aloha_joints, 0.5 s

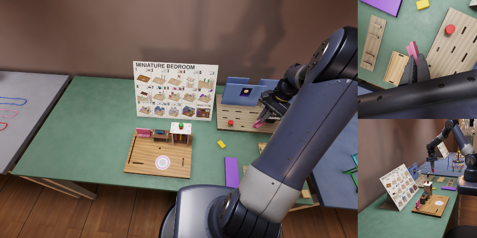R joints 25 44 81 7 68 23, 469 -162 178, -16 20 -97, 78 63 0, 5. Torso joints 573. Base. Head 5 55. Camera 13 159 787, 57 5 -82, 10 -100 0
[0.435, 0.764, 1.418, 0.121, 1.191, 0.398, 0.04, 0.573, 0.000, 0.000, 0.000, 0.095, 0.964]

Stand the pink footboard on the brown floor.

[0.182, 0.568, 1.830, 0.039, 1.001, 0.098, 0.00, 0.573, 0.000, 0.000, 0.000, 0.095, 0.963]
